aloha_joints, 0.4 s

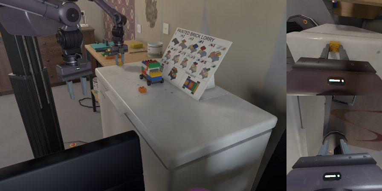R joints 103 60 -120 124 -71 -4 2, 361 -231 123, 0 0 -100, -50 -86 0, 38. L joints 90 104 -127 120 -58 -18 55, 230 440 18, 0 0 -100, 72 70 0, 31. Torso joints 813. Base. Camera 802 -813 475, -27 84 -46, 95 31 0
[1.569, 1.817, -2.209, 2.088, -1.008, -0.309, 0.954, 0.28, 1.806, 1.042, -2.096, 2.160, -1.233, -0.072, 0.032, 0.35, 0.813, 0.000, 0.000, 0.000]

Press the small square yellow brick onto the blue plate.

[1.570, 1.826, -2.195, 2.098, -1.024, -0.308, 0.958, 0.18, 1.806, 1.043, -2.096, 2.160, -1.233, -0.072, 0.031, 0.35, 0.813, 0.000, 0.000, 0.000]
